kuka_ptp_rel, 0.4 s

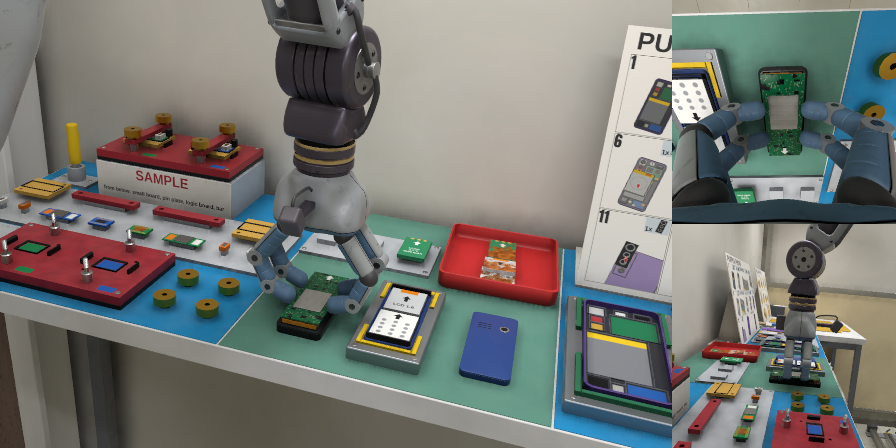R joints 11 28 122 0 30 -101, 754 -89 13, 0 0 -100, 0 100 0, 35, tips 19 -26 130, 18 25 130, -18 25 130, -18 -25 130. Torso joints 336. Camera 141 -288 391, 87 26 -41, 31 -95 6

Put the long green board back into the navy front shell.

PTP_REL {A1 5.50, A2 -1.39, A3 -2.38, A4 0.01, A5 3.78, A6 -5.52}
GRIP(20.0)
SET_thumb({thumb_x 0.0, thumb_y 1.8, thumb_z -0.1})
SET_index({index_x 0.0, index_y -1.0, index_z 0.0})
SET_ring({ring_x 0.0, ring_y 1.3, ring_z 0.2})
